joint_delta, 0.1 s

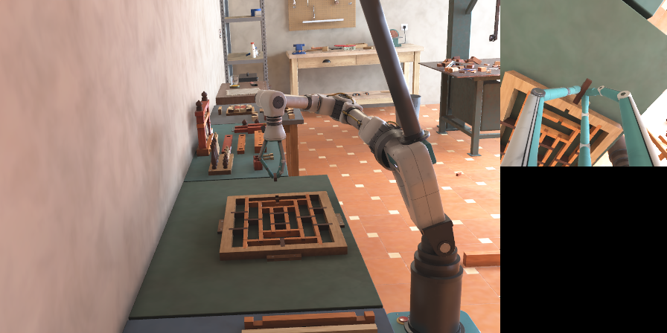R joints 145 77 -111 107 -79 102 30, 504 -376 75, 1 0 -100, -100 0 -1, 6, tips 0 -13 198, 4 6 196, -4 6 196. Torso joints 129. Base. Camera 555 1545 710, 2 -96 -29, -100 -1 -6

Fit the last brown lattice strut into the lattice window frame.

R543436456543541457591512t500522491i481485490m520485489 T497 B500500500
